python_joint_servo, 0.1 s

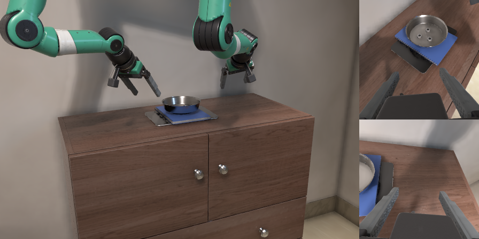R joints 30 -18 106 30 -49 -57, 325 -285 955, 73 0 -68, 17 -97 18, 80. L joints -53 -30 117 -19 -51 33, 205 30 954, 56 -33 -76, -46 -89 5, 80. Torso joints 465. Base. Camera -960 -80 1233, 95 0 -31, -1 -100 -2
right.servo_j([0.531, -0.319, 1.849, 0.521, -0.854, -0.990])
right.gripper.move(0.080)
left.servo_j([-0.921, -0.519, 2.048, -0.325, -0.883, 0.581])
left.gripper.move(0.080)
torso.move(0.465)
base.move(0.000, 0.000, 0.000)

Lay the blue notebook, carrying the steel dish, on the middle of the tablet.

finish()
